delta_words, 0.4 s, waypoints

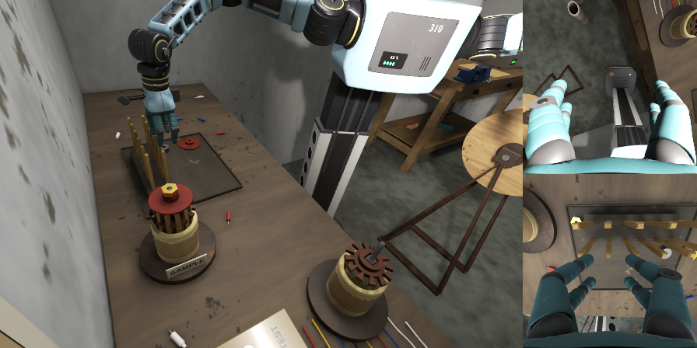R -226 389 608, 0 100 0, -54 0 84, 42, tips 19 -29 131, 19 29 131, -19 29 131, -19 -29 131. L 588 131 443, 0 100 0, -100 0 -7, 112, tips 19 66 131, 19 -66 131, -19 -66 131, -19 66 131. Base. Camera 1390, 7 63 77, 99 -11 0

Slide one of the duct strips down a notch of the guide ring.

R right 1 near 1 open 1t500499500i500500499m500500500r500500500 L right 0 B500500500
